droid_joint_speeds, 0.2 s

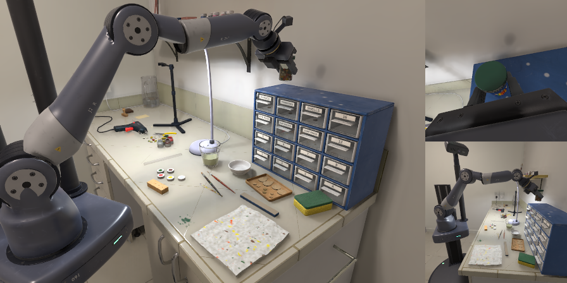R joints -56 48 35 14 46 162, 448 657 1174, 28 74 -62, 94 -35 0, 43. Torso joints 486. Camera 620 -264 1303, -41 83 -39, 90 43 -3

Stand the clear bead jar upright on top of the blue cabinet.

[-0.01, 0.14, -0.11, 0.00, -0.03, 0.00, 0.65, 0.000]
